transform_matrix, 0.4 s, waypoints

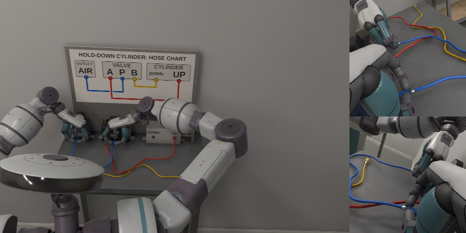R 746 -144 43, -12 28 -95, 25 94 25, 0, tips 24 44 133, 28 70 136, 9 55 85. L 784 22 41, -18 3 -98, 17 99 0, 0, tips 25 -44 133, 29 -70 136, 9 -54 85. Camera -467 -138 995, 81 -20 -55, -21 -98 5
right matrix: -0.962 0.245 -0.116 0.746 0.204 0.937 0.285 -0.144 0.179 0.250 -0.952 0.043; gripper: 0.000; thumb: 0.024 0.044 0.133; index: 0.028 0.070 0.136; middle: 0.009 0.055 0.085
left matrix: -0.969 0.165 -0.181 0.784 0.163 0.986 0.028 0.022 0.183 -0.002 -0.983 0.041; gripper: 0.000; thumb: 0.025 -0.044 0.133; index: 0.029 -0.070 0.136; middle: 0.009 -0.054 0.085

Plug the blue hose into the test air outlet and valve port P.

right matrix: -0.972 0.204 -0.121 0.759 0.161 0.943 0.291 -0.142 0.173 0.263 -0.949 0.034; gripper: 0.001; thumb: 0.026 0.060 0.125; index: 0.031 0.053 0.125; middle: 0.009 0.055 0.084
left matrix: -0.962 0.209 -0.177 0.792 0.206 0.978 0.035 0.018 0.180 -0.003 -0.984 0.035; gripper: 0.001; thumb: 0.027 -0.060 0.125; index: 0.031 -0.054 0.125; middle: 0.009 -0.054 0.084
